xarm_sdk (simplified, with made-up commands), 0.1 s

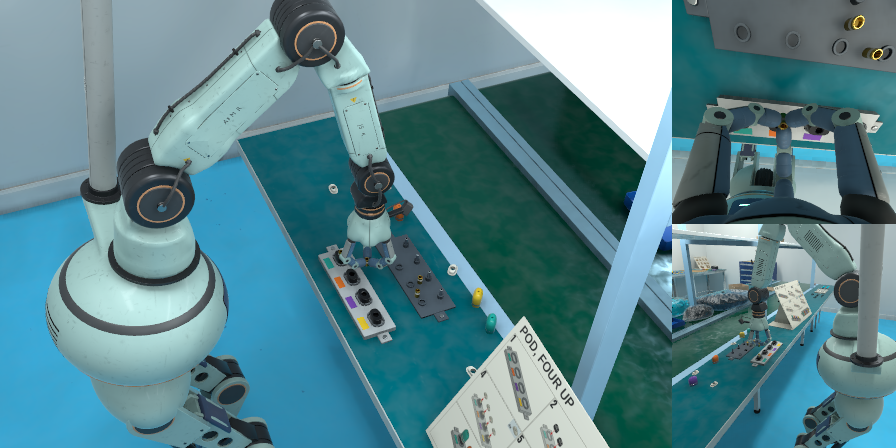R 371 -33 49, 1 0 -100, -39 -92 0, 8, tips 0 -12 132, 9 5 132, -11 6 132. Base. Camera -189 -1161 1348, 29 67 -69, 92 -39 1
arm.set_servo_cartesian([371.3, -32.9, 49.5, -179.7, -0.4, -22.9])
arm.set_gripper_position(46)
arm.move_thumb(0.0, -12.2, 131.8)
arm.move_index(9.2, 5.4, 132.4)
arm.move_middle(-11.0, 6.1, 132.1)
base.move(0.0, 0.0, 0.0)

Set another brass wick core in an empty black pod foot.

arm.set_servo_cartesian([344.3, -30.4, 45.9, -180.1, 0.0, -27.3])
arm.set_gripper_position(28)
arm.move_thumb(0.0, -11.6, 131.5)
arm.move_index(7.7, 4.8, 131.5)
arm.move_middle(-9.2, 5.4, 130.9)
